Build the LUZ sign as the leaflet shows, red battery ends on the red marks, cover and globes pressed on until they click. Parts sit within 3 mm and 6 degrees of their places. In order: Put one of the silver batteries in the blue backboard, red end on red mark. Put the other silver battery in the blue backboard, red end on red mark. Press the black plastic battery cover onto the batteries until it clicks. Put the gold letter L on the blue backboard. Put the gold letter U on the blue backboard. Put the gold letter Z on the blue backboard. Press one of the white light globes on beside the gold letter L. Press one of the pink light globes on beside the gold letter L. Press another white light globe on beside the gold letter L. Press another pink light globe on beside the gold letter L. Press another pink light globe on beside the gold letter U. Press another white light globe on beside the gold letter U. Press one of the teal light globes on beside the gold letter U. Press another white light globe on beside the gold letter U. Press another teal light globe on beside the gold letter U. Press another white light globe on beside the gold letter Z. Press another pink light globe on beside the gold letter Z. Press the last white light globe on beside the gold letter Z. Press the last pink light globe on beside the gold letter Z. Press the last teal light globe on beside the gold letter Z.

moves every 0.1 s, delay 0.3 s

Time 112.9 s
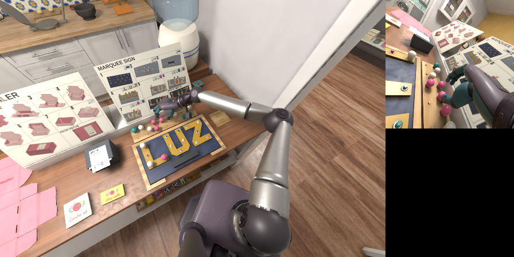C559 R462654369460592500408460500033t516523624i524570625m506570625r490541566l479539559e584607328

hold
R493510499
R486521500
R482528500
R484527500
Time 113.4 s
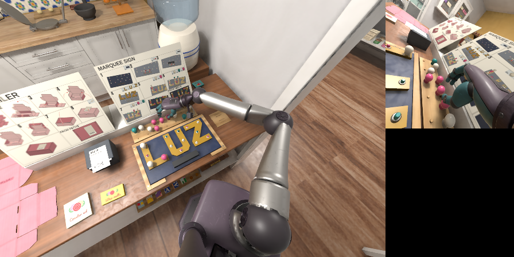C559 R464657371460591501409460502033t516523624i524570625m506570625r490541566l479539559e585610327

R490517499
R495509499501500501500
R499502499
hold
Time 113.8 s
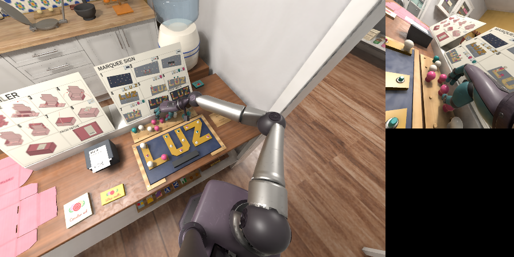C559 R459664372460592500408460502033t516523624i524570625m506570625r490541566l479539559e580614329

hold
hold
Rt499504500i500495500m500495500
hold
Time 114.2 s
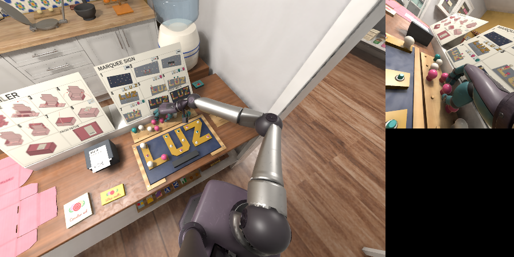C559 R458666372459591501409459501033t516523624i524570625m506570625r490541566l479539559e579616329

Rt500504500i500495500m500494500
Rt500504500i500495500m500494500
Rt500504500i500495500m500494500
Rt500499500i500499500m500497500
Rt501510498i499496499m500496498r500500499l500500499
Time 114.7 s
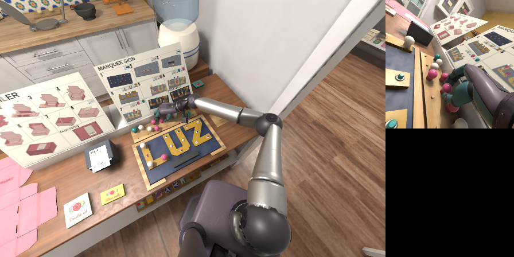C559 R458666372459591501409459501023t515527624i524566625m506565626r490541566l479539559e579616329

Rt502518494i499493497m499493496r500500497l500500497
R500496498t502520494i499491497m499492496
R500490498t502520494i499490497m499491496r500500497
R500480496500499500500t501518495i498489497r500500497l500500498
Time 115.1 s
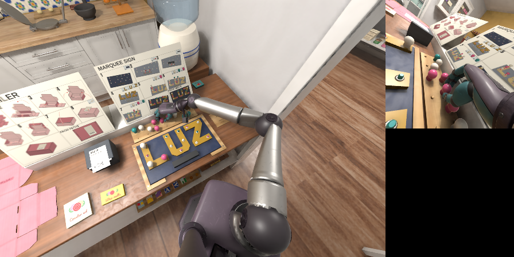C559 R458666372459591501409459502020t515527624i524564626m507562626r490541565l479539559e579616329

R499469492500498500500l501501498
R497465479500494500500r499500497l501501498
R492470461500489501500r499500497l500501498
R489481444500484502500
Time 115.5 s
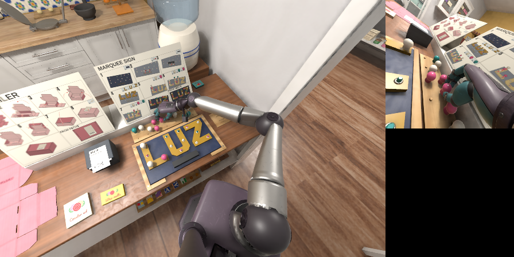C559 R458663371459591501409459501018t515529624i524563625m505561625r491540561l479540556e579614329

R488492434500481502500r500501497l500500498
R487499431499480502500e499514500
R487502430499479502500l500501498
R486503430499480502500t502520494r500501499
